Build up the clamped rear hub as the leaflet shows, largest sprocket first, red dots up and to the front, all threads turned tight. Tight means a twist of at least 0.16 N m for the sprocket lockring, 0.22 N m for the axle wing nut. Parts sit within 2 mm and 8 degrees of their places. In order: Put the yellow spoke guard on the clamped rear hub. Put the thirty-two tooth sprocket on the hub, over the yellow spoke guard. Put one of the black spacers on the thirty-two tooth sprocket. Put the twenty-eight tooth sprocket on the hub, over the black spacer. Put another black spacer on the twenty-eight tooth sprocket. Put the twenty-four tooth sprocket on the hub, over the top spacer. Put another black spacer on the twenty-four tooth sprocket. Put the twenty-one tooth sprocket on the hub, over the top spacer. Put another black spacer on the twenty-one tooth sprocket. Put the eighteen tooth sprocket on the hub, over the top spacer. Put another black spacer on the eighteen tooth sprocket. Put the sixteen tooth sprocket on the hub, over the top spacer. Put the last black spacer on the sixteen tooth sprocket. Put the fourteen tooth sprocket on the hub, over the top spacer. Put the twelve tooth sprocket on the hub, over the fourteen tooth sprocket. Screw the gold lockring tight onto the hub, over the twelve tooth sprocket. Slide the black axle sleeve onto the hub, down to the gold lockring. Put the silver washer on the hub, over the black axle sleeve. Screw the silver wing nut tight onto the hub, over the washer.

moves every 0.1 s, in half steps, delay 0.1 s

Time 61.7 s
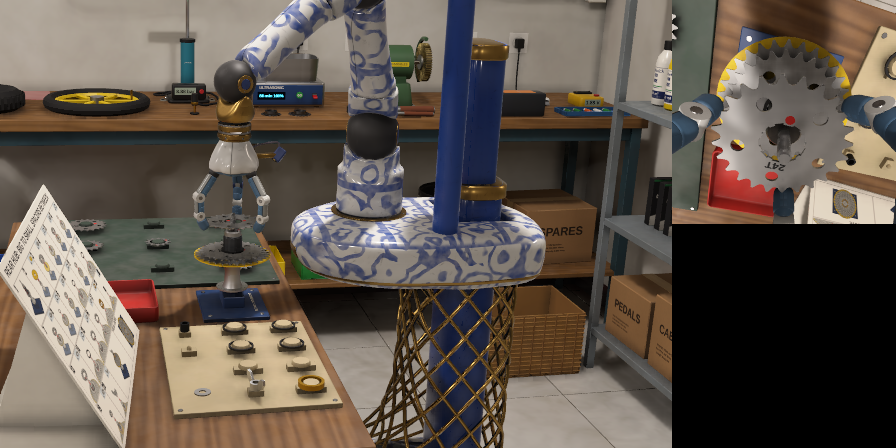C516 R456632700500600500496500400095t500444647i547527647m452527647e511526743

hold
R500506500
R500512500502500500500
R500514500
R500512498502498500500
R500512500
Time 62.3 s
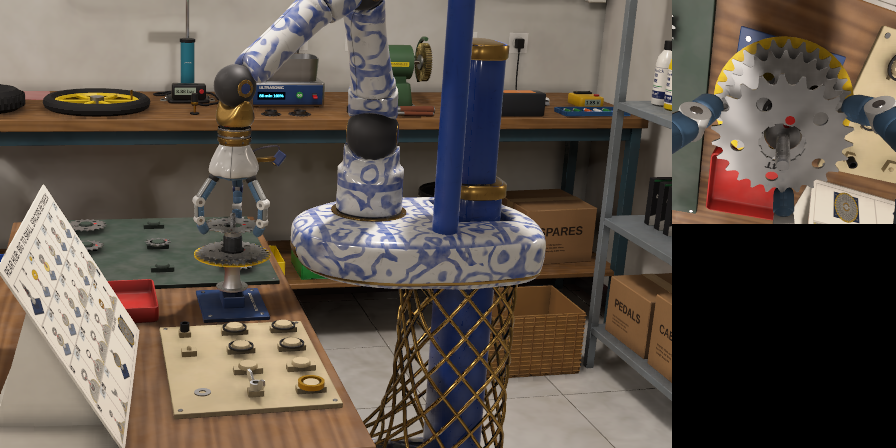C516 R456634700500600501496501400095t500444647i547527647m452527647e510527741

R500512500
R500516500
R500518500
R500520500
R500520500i495499500m505499500
